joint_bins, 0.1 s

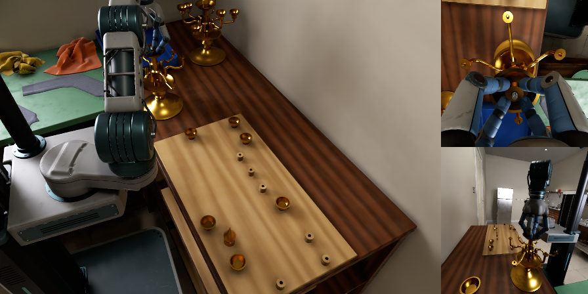R joints 26 -100 48 41 17 92 -87, 363 404 256, -1 0 -100, -81 59 1, 27, tips 0 -24 156, 23 0 157, 0 23 157, -23 0 157. Torso joints 591. Base. Camera 223 -656 853, 24 65 -72, 94 -35 -1

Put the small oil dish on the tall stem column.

126 130 125 131 127 128 129 41 128 128 128 128 128 128 128 128 128 128 128 128 128 128 128 128
